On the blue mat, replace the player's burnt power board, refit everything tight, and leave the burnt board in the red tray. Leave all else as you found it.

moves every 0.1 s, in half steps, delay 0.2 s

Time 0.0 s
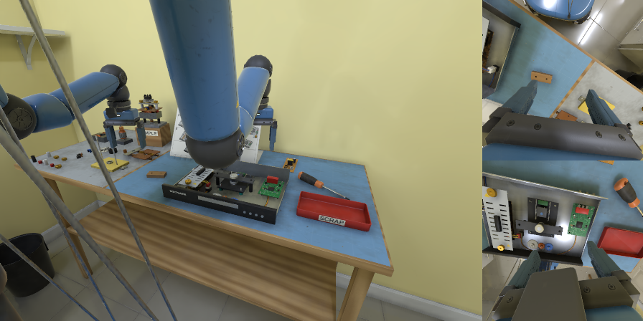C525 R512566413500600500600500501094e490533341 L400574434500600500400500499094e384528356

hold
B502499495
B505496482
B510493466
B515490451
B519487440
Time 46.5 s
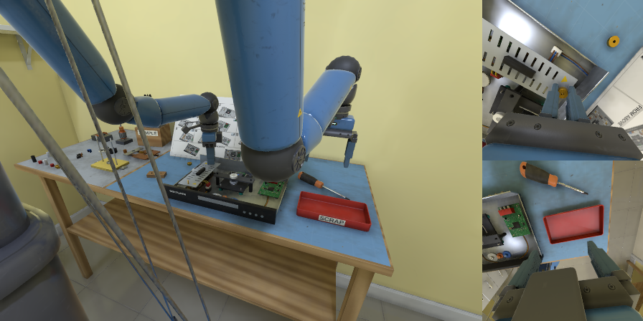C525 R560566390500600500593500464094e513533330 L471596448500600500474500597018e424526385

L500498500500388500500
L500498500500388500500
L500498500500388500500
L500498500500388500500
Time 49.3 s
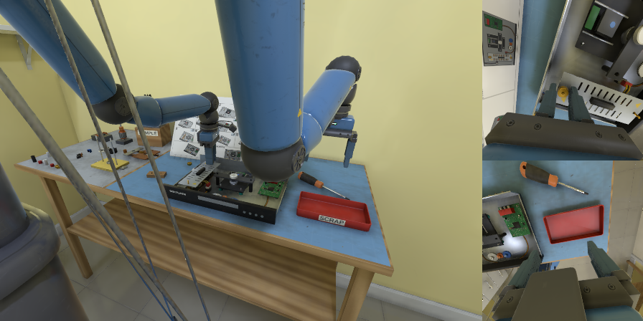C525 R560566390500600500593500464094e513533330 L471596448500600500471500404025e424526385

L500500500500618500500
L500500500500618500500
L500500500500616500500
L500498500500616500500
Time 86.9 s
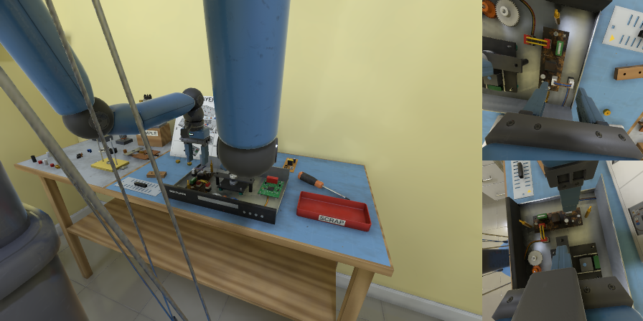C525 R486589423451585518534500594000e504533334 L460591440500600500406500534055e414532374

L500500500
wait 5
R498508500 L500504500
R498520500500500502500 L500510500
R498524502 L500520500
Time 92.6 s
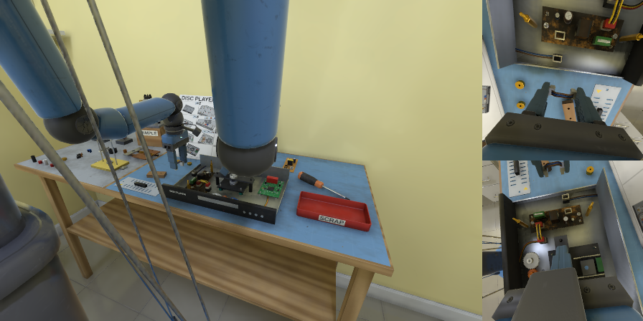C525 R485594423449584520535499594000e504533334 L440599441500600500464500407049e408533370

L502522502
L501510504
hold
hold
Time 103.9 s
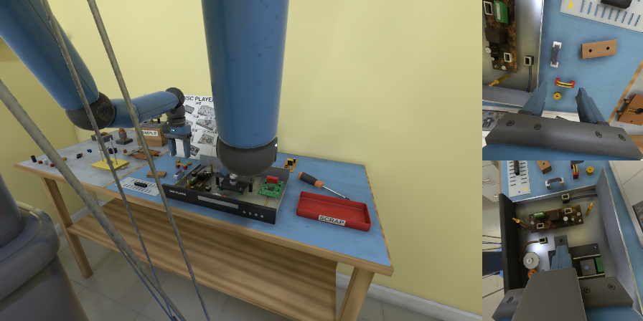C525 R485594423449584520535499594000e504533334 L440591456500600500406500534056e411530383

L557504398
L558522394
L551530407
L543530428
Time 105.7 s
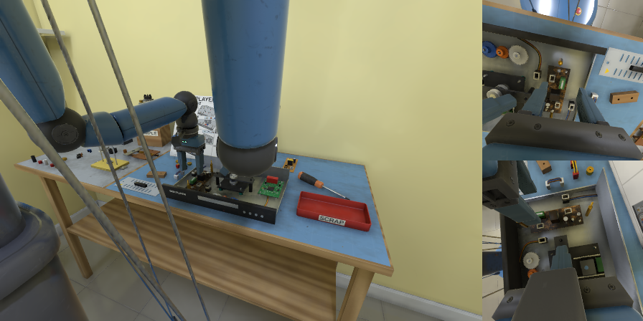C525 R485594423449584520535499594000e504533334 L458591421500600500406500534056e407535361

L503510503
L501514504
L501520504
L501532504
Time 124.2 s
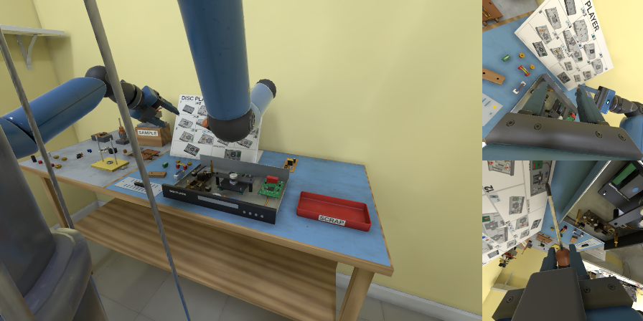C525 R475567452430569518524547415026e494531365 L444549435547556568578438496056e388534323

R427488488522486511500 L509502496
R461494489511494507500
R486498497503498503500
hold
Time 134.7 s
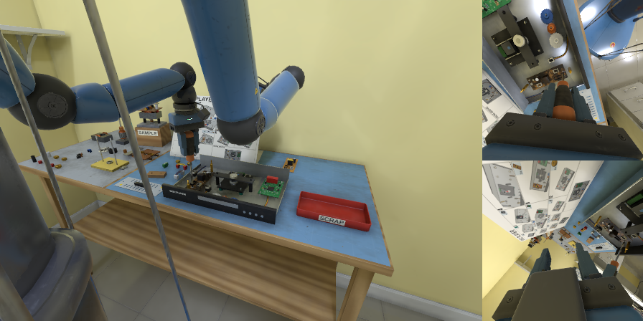C525 R500550456432560543512566426050e501530363 L459571415500600500427500432030e412519350

L498506500500390500500
L498506500500390500500
L498506500500390500500
L498506500500396498500
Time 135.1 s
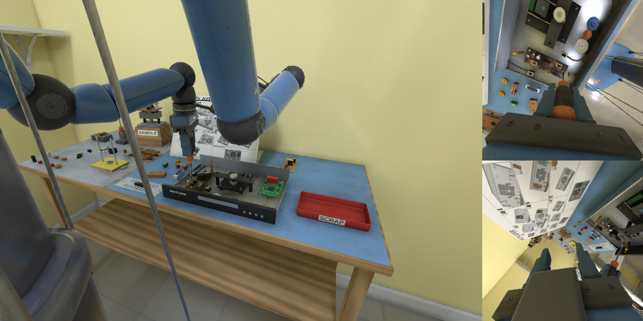C525 R500550456432560543512566426050e501530363 L459571415500600500511500401030e412519350

L498506500500434498500
hold
L500506500500496500500
hold
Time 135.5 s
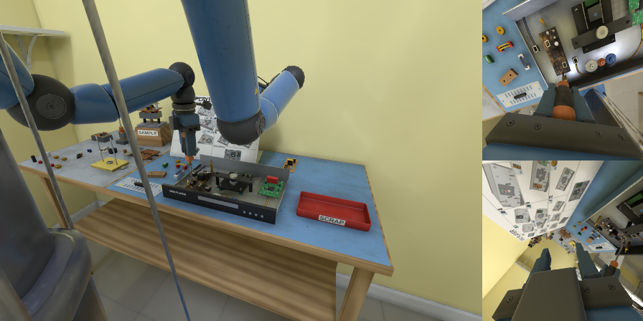C525 R500550456432560543512566426050e501530363 L459571415500600500564500423030e412519350

L500504500
L500498500
L500492500500508500500
L500492500500546500500
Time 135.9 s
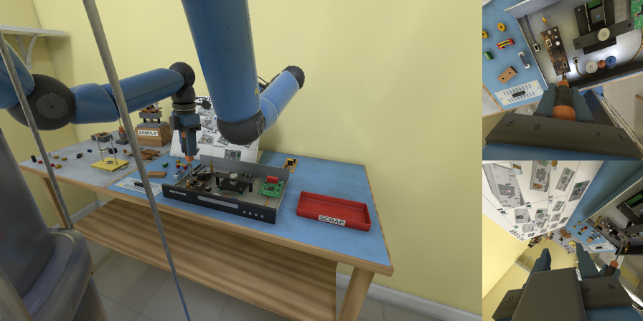C525 R500550456432560543512566426050e501530363 L459571415500600500565500424030e412519350

L500496500500588500500
L500498498500606500500
L502498498500608498500
L502498500500610500500
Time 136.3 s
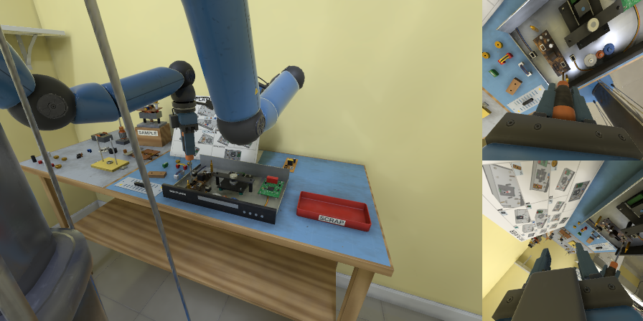C525 R500550456432560543512566426050e501530363 L459570415500600500536500407030e412519350

L502500500500610500500
L502500498500610500500
L500500498500610500500
L500498498500610500500
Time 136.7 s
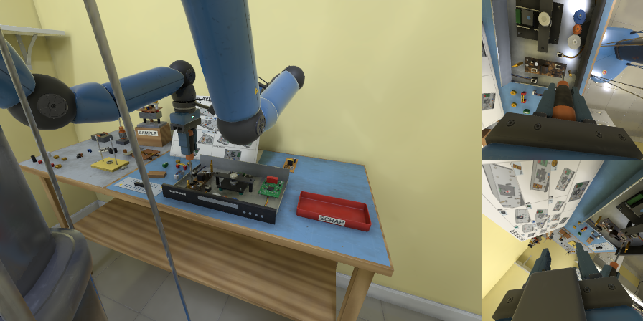C525 R500550456432560543512566426050e501530363 L459570415500600500456500410030e412519350

L500498498500608500500
L500498498500608500500
L500500498500610500500
L500500498500610500500
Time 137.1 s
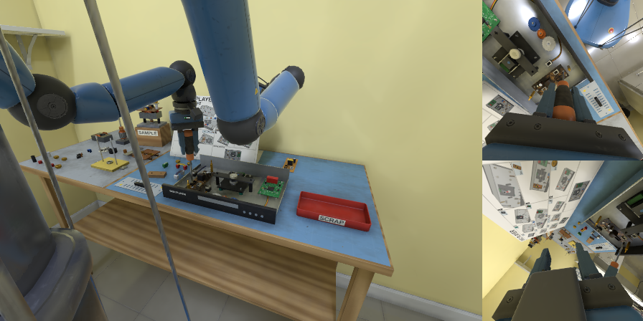C525 R500550456432560543512566426050e501530363 L459570414500600500404500472030e412519350

L500500498500610500500
L498498498500610500500
L498498498500610500500
L498498498500610500500
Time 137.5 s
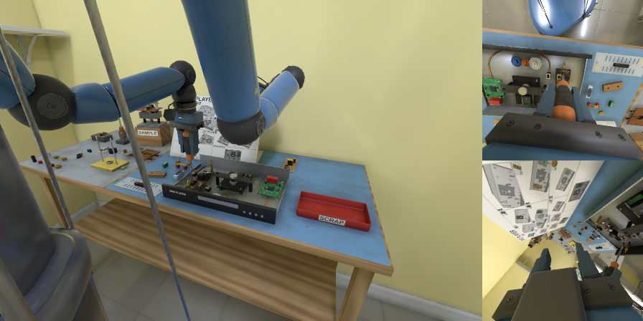C525 R500550456432560543512566426050e501530363 L459570414500600500415500552030e412519350

L498500498500610500500
L498500500500610500500
L498498500502610500500
L498498500502610500500
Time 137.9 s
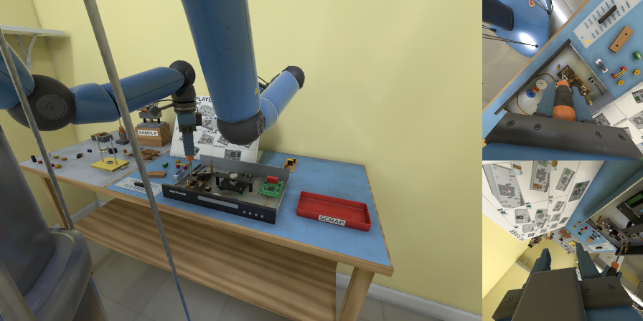C525 R500550456432560543512566426050e501530363 L459570414500600499492501600030e412519350

L498500500500608500500
L500498502500608500500
L500500502500602500500
L500506500500564500500
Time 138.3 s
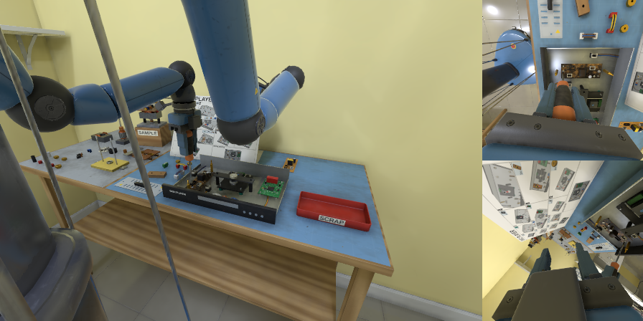C525 R500550456432560543512566426050e501530363 L459571414500600500568500574030e412520350

L498512500500516500500
L498510498500458500500
L500508498500412500500
L500508498500392500500
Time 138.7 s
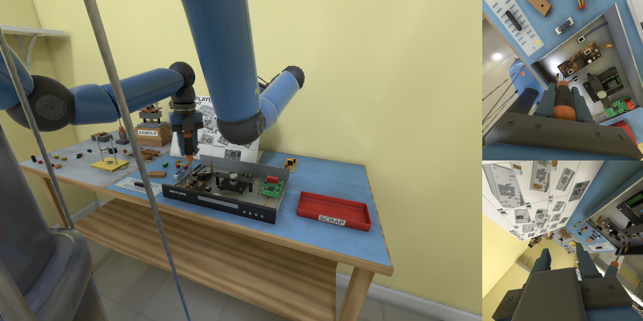C525 R500550456432560543512566426050e501530363 L459571414500600500590500544030e412520350

L500508498500388500500
L500508500500388500500
L500508500500388500500
L500508500500388500500
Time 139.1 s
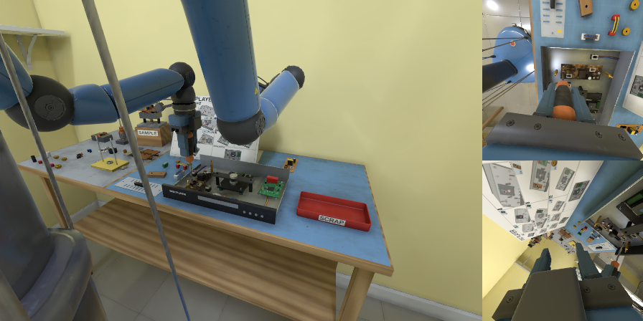C525 R500550456432560543512566426050e501530363 L459571414500600500528500596030e412519350

L500508500500388500500
L500508500500388500500
L500508500500388500500
L500508500500388500500
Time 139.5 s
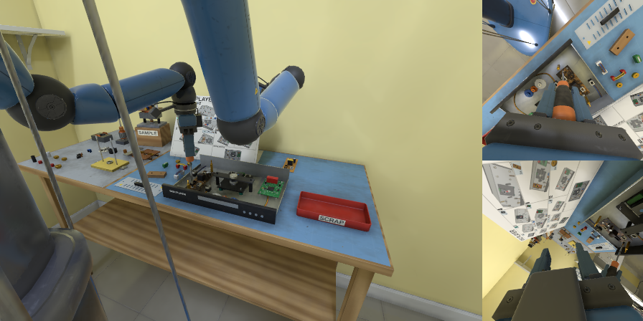C525 R500550456432560543512566426050e501530363 L459571414500600500448500585030e412519350

L500508500500388500500
L500508500500388500500
L500508500500388500500
L498508502500388498500
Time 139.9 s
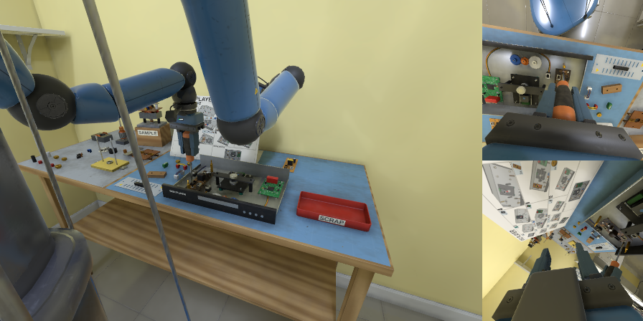C525 R500550456432560543512566426050e501530363 L459571414500600500404500529030e413519350

L498508502500388498500
L498508500500388500500
L498508500500388500500
L498508500500388500500
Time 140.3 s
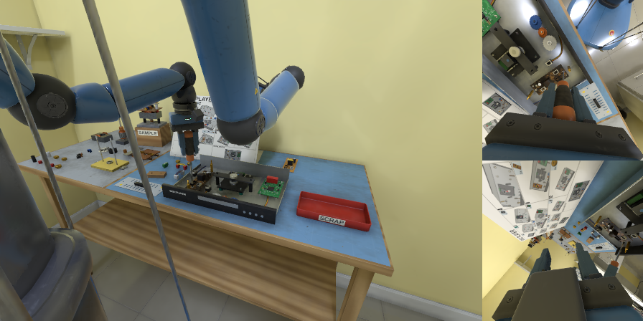C525 R500550456432560543512566426050e501530363 L459571415500600500414500449030e412519350

L498508500500386500500
L498508500500386498500
L496508499500388498500
L498508498500388500500
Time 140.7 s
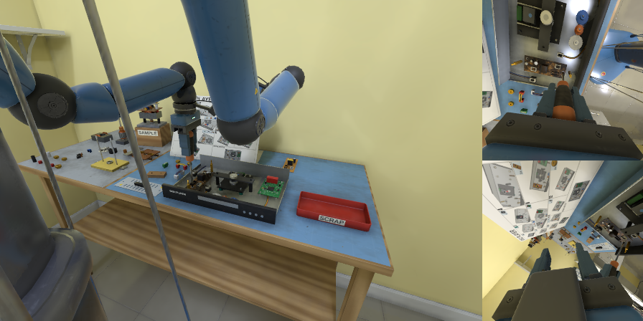C525 R500550456432560543512566426050e501530363 L459571415500600500480500402030e413519351

L498508498500396500500
L498508498500434500500
hold
L500508500500494500500
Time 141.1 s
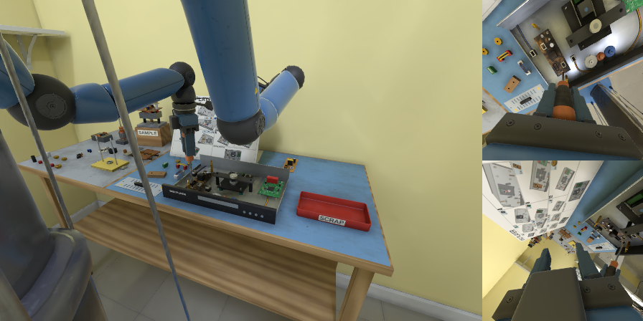C525 R500550456432560543512566426050e501530363 L459571415500600500561500421030e412519350

hold
hold
L498500500
L498492500500506498500
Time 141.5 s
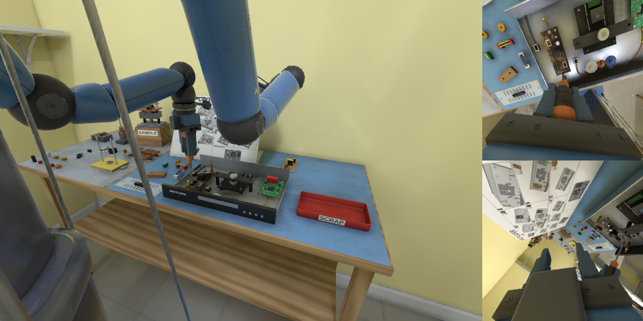C525 R500550456432560543512566426050e501530363 L459571415500600500565500424030e412519350

L500492500500546500500
L500496500500586500500
L502498498500606500500
L502498498500610500500
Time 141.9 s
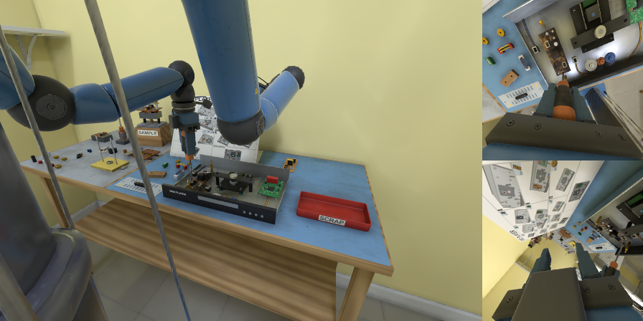C525 R500550456432560543512566426050e501530363 L459570415500600500545500411030e412519350

L502498500500610500500
L500500500500608500500
L500500500500610500500
L500500498500610500500
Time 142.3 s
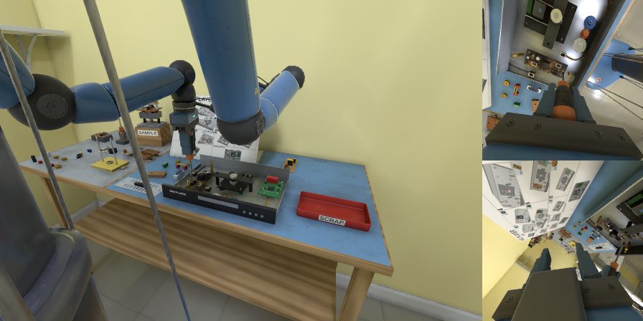C525 R500550456432560543512566426050e501530363 L459570415500600500475500403030e412519350

L502498498500610500500
L502498498500610500500
L500498498500610500500
L499500496500610500500
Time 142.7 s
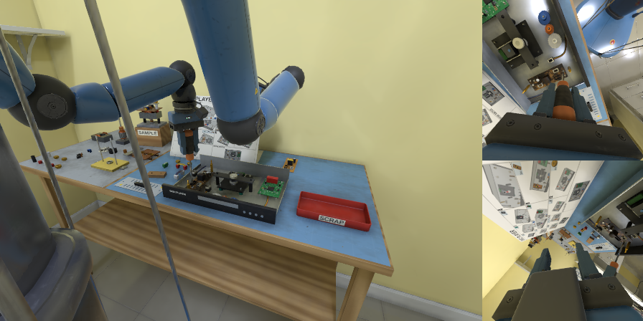C525 R500550456432560543512566426050e501530363 L459570415500600500407500462030e412519350

L498500498500610500500
L500498498500610500500
L500498498500608500500
L500500498500610500500
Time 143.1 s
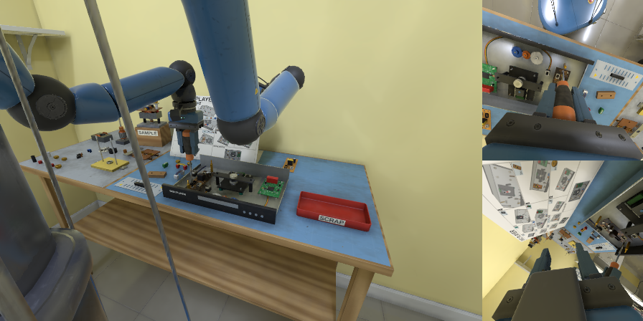C525 R500550456432560543512566426050e501530363 L459570414500600500406500534030e412519350

L498500498500610500500
L498498500500610500500
L498498500500610500500
L498498500500610500500
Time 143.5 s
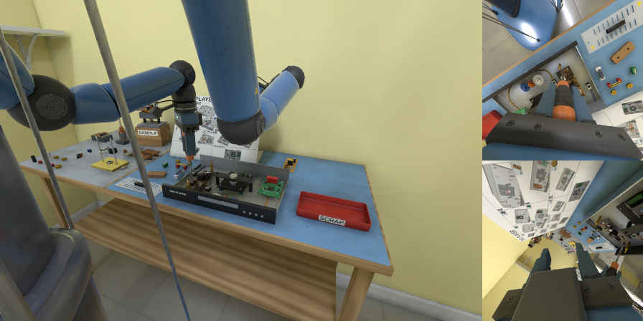C525 R500550456432560543512566426050e501530363 L459570414500600500461500592030e412519350

L498500500502610500500
L498500500502610500500
L500498500500610500500
L500500502500602500500
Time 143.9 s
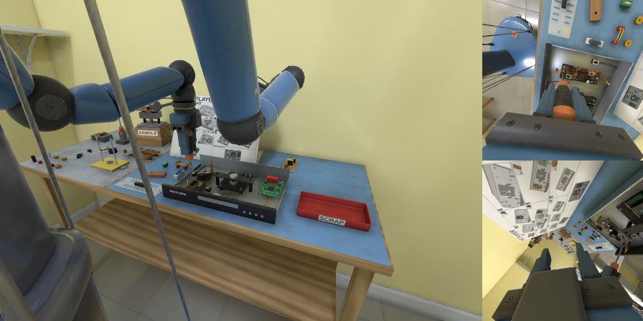C525 R500550456432560543512566426050e501530363 L459570414500600500542500591030e412520350

L500508502500562500500
L498514500500514500500
L500510498500458500500
L500510498500412500500
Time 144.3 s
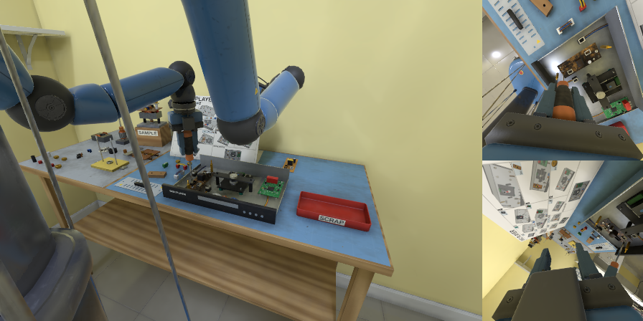C525 R500550456432560543512566426050e501530363 L459571414500600500590500544030e412520350

L500510498500392500500
L500508498500388500500
L500508498500388500500
L500508500500388500500
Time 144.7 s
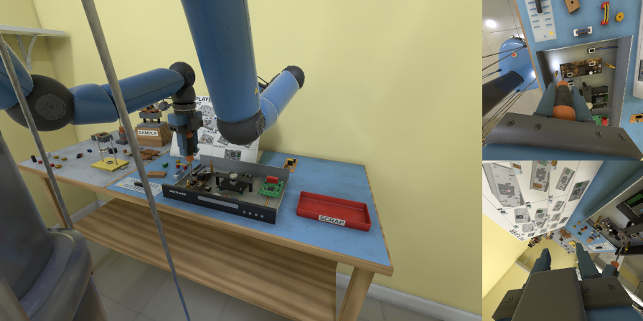C525 R500550456432560543512566426050e501530363 L459571414500600500556500583030e412519350

L500508500500388500500
L500508500500388500500
L500508500500388500500
L500508500500388500500
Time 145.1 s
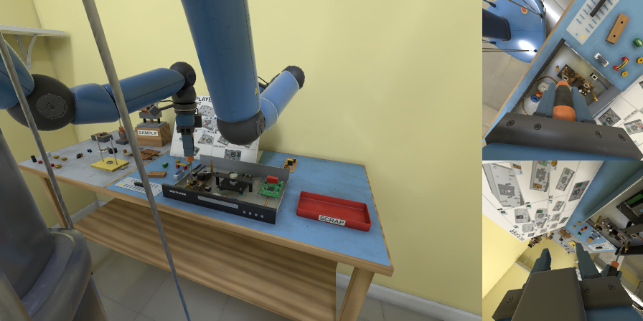C525 R500550456432560543512566426050e501530363 L459571414500600500477500597030e412519350

L500508500500388500500
L500508500500388500500
L498508500500388498500
L498508500500388498500
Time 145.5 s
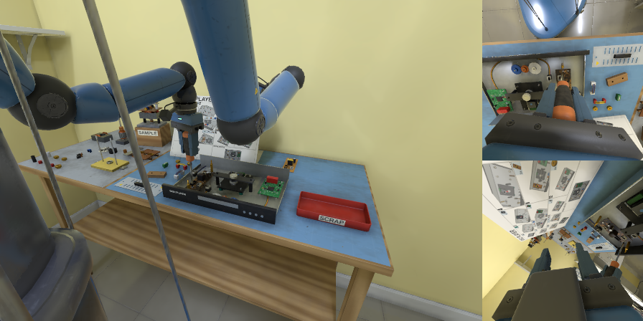C525 R500550456432560543512566426050e501530363 L459571414500600500412500548030e413519350

L500508500500388500500
L500508500500388500500
L498508500500388500500
L498508500500388498500
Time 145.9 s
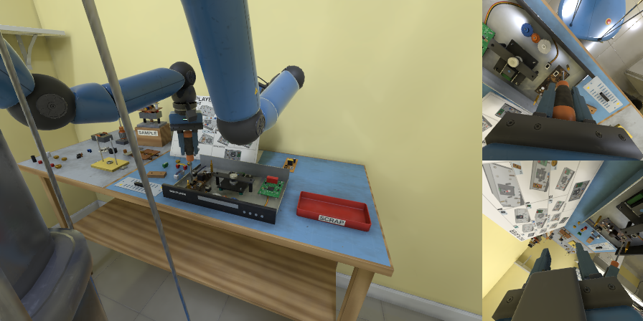C525 R500550456432560543512566426050e501530363 L459571414500600500409500458030e413519350

L498508500500388498500
L498508500500388498500
L498508500500388500500
L498508500500388500500
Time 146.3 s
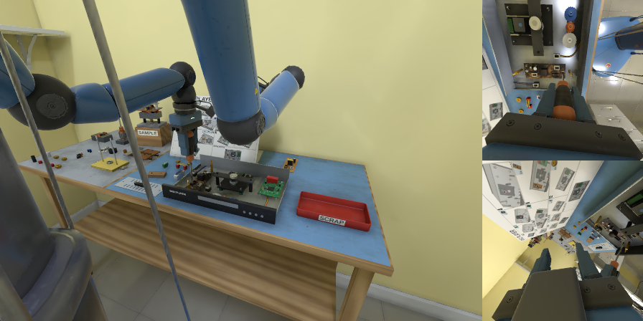C525 R500550456432560543512566426050e501530363 L459571415500600500470500405030e412519350

L498508500500388500500
L498508498500396500500
L498508498500434498500
hold
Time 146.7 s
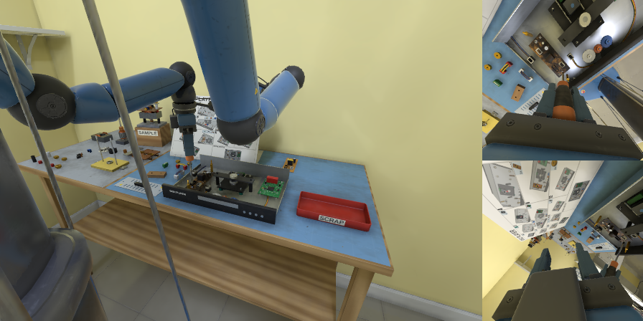C525 R500550456432560543512566426050e501530363 L459571415500600500550500413030e412519350

L498508500500494500500
L500508500
hold
hold
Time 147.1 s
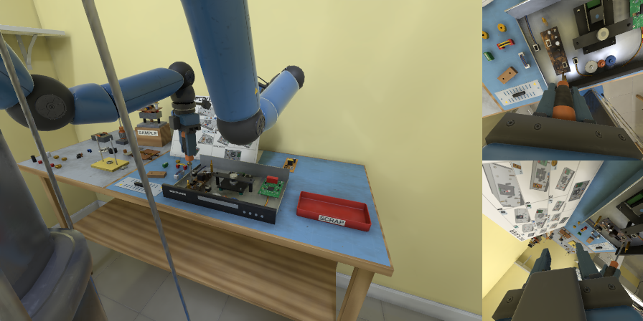C525 R500550456432560543512566426050e501530363 L459571414500600500565500424030e412519350

L498500500
L498494500500506498500
L500492500500546500500
L502494500500588500500
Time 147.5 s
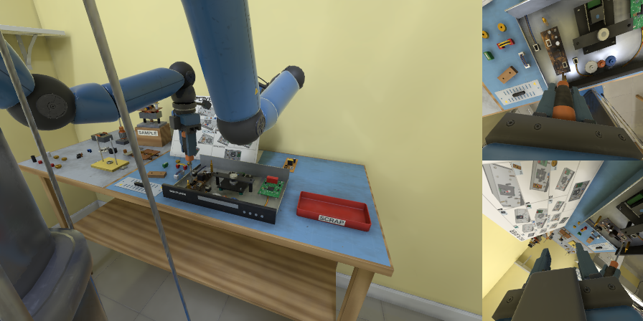C525 R500550456432560543512566426050e501530363 L459571414500600500565500424030e412519350

L502496498500606500500
L500498498500608500500
L500500500500610500500
L502500500500610500500
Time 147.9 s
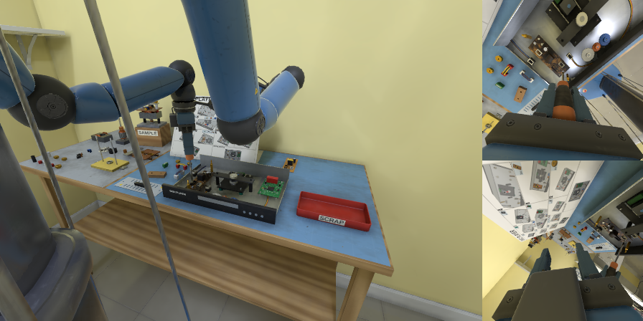C525 R500550456432560543512566426050e501530363 L459570415500600500517500401030e412519350

L502500500500610500500
L500498498500610500500
L500498498500610500500
L500500498500610500500
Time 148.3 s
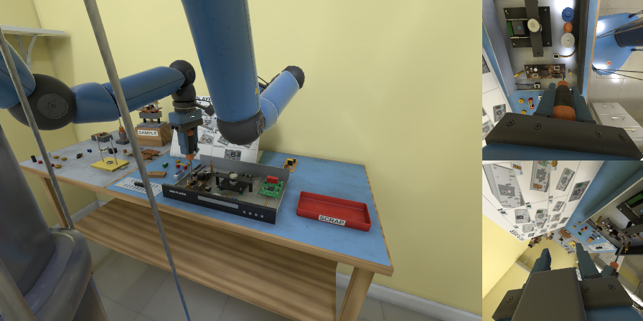C525 R500550456432560543512566426050e501530363 L459570415500600500430500428030e412519350

L500500498500610500500
L500500498500610500500
L500498498500608500500
L500498498500610500500
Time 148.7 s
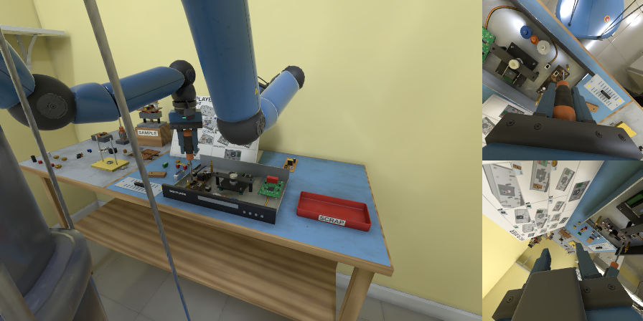C525 R500550456432560543512566426050e501530363 L459570414500600500400500503030e412519350

L498500498500610500500
L498500498500610500500
L498498498500610500500
L500498500500610500500
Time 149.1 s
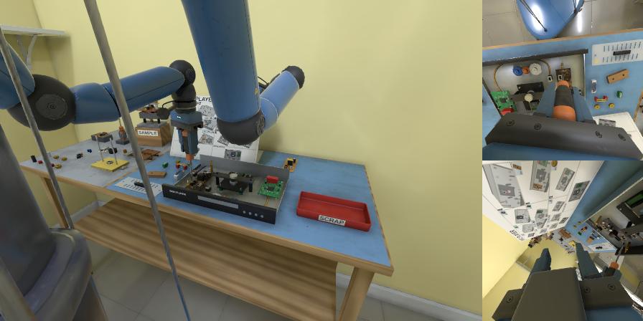C525 R500550456432560543512566426050e501530363 L459570414500600500427500569030e412519350

L498498500500608500500
L498498500502610500500
L498500500502610500500
L500500500500610500500
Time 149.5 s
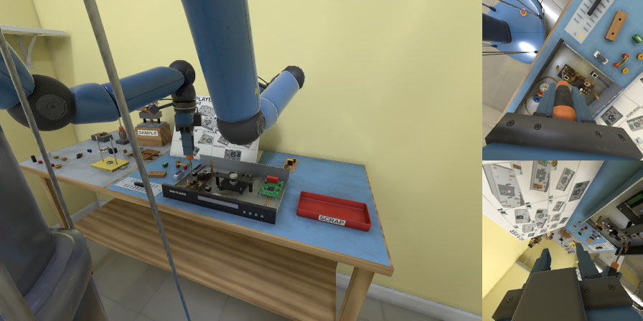C525 R500550456432560543512566426050e501530363 L459570414500600499502501600030e412519350

L500498500500610500500
L498500502500602500500
L498508500500564500500
L500514500500514500500
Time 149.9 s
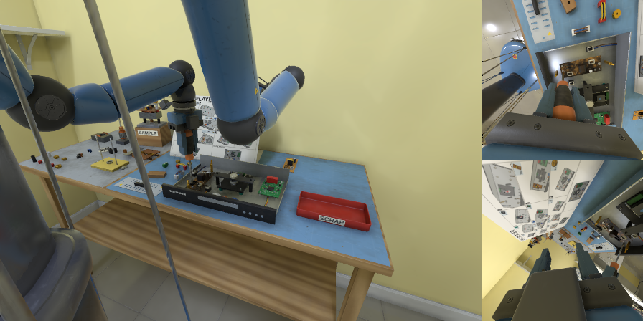C525 R500550456432560543512566426050e501530363 L459570414500600500581500558030e412520350

L500510500500458500500
L500510498500412500500
L500510498500392500500
L500508498500388500500
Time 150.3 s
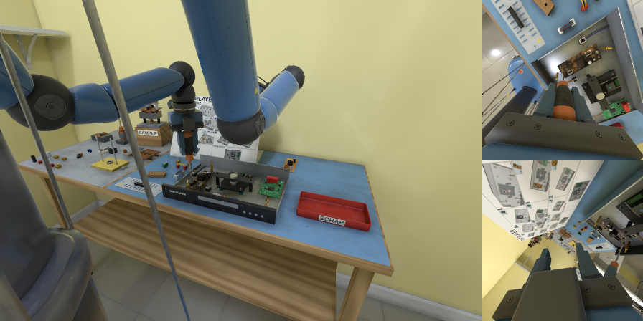C525 R500550455432560543512566426050e501530363 L459571414500600500579500562030e412519350

L500508500500388500500
L500508500500388500500
L500508500500388500500
L500508500500388500500
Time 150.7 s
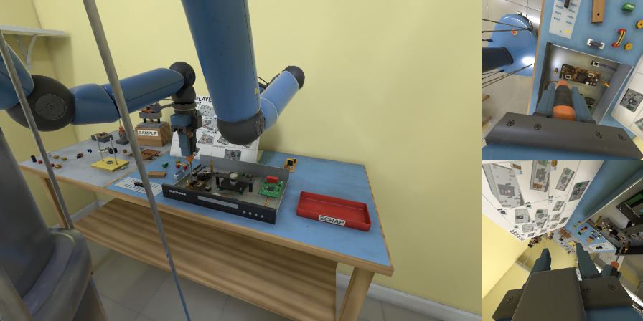C525 R500550456432560543512566426050e501530363 L459571414500600500518500598030e412519350

L500508500500388500500
L500508500500388500500
L500508500500390500500
L500508500500388500500
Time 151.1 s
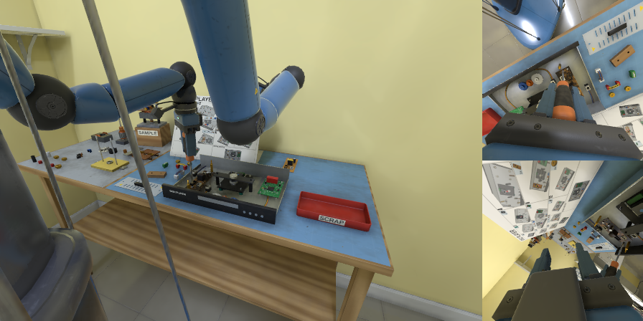C525 R500550456432560543512566426050e501530363 L459571414500600500439500579030e412519350

L500508500500388500500
L498508500500388498500
L498508500500388498500
L498508500500388500500
